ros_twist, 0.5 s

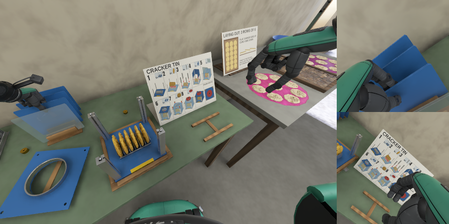R 363 -290 361, 0 1 -100, 88 48 1, 31, tips 15 24 124, 23 70 125, 7 70 125, -10 40 66, -22 39 59. L 560 486 151, 2 0 -100, -90 -44 -2, 0, tips 15 -37 125, 24 -53 126, 6 -53 126, -10 -40 66, -21 -39 59. Base. Head -7 42. Camera 124 -10 543, 67 -9 -74, -12 -99 1

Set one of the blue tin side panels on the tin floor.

right_twist: {linear: {x: 0.000, y: 0.000, z: 0.000}, angular: {x: 0.00, y: 0.00, z: 0.00}}
right_gripper: {position: 0.031}
right_thumb: {thumb_x: 0.000, thumb_y: 0.000, thumb_z: 0.000}
right_index: {index_x: 0.000, index_y: 0.000, index_z: 0.000}
right_middle: {middle_x: 0.000, middle_y: 0.000, middle_z: 0.000}
right_ring: {ring_x: 0.000, ring_y: 0.000, ring_z: 0.000}
right_little: {little_x: 0.000, little_y: 0.000, little_z: 0.000}
left_twist: {linear: {x: 0.000, y: 0.000, z: 0.031}, angular: {x: 0.00, y: 0.00, z: 0.00}}
left_gripper: {position: 0.000}
left_thumb: {thumb_x: 0.005, thumb_y: -0.037, thumb_z: -0.019}
left_index: {index_x: -0.006, index_y: 0.015, index_z: -0.011}
left_middle: {middle_x: -0.002, middle_y: 0.015, middle_z: -0.011}
left_ring: {ring_x: 0.000, ring_y: 0.000, ring_z: -0.012}
left_little: {little_x: 0.001, little_y: -0.004, little_z: -0.008}
cmd_vel: {linear: {x: 0.000, y: 0.000}, angular: {z: 0.000}}
head: {pan: 0.00, tilt: 0.00}
